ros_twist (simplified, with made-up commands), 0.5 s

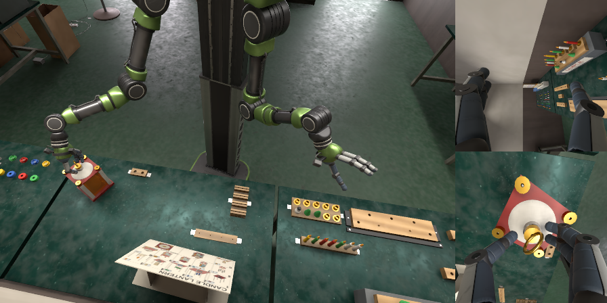R 581 -457 216, 0 0 -100, -90 -43 0, 44, tips 0 -31 145, 12 30 146, -12 30 147. L 339 664 512, 49 86 -14, -8 -12 -99, 126, tips 0 75 145, 12 -74 147, -12 -74 147. Base. Camera 852 406 1176, -54 -21 -81, -39 92 3

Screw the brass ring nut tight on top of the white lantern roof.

right_twist: {linear: {x: -0.001, y: 0.000, z: 0.078}, angular: {x: 0.00, y: 0.00, z: 0.00}}
right_gripper: {position: 0.045}
right_thumb: {thumb_x: 0.000, thumb_y: 0.000, thumb_z: 0.000}
right_index: {index_x: 0.000, index_y: 0.000, index_z: 0.000}
right_middle: {middle_x: 0.000, middle_y: 0.000, middle_z: 0.000}
left_twist: {linear: {x: 0.000, y: 0.000, z: 0.000}, angular: {x: 0.00, y: 0.00, z: 0.00}}
left_gripper: {position: 0.126}
left_thumb: {thumb_x: 0.000, thumb_y: 0.000, thumb_z: 0.000}
left_index: {index_x: 0.000, index_y: 0.000, index_z: 0.000}
left_middle: {middle_x: 0.000, middle_y: 0.000, middle_z: 0.000}
cmd_vel: {linear: {x: 0.000, y: 0.000}, angular: {z: 0.000}}
